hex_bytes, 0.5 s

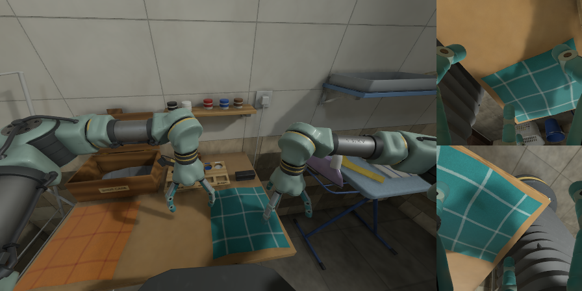R 203 426 290, 2 100 -7, 15 -7 -99, 142, tips 0 -82 147, 71 41 147, -71 41 147. L -84 392 299, 0 100 -5, -15 5 99, 111, tips 0 64 147, 55 -32 147, -55 -32 147. Base. Head -3 33. Camera 532, 0 55 83, 100 0 0

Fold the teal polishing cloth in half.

7FF83190E7C57F37FE00080080080080080080080080080058568A9D986380580112E80089E7FF8867AD8017707AD800800800800800800
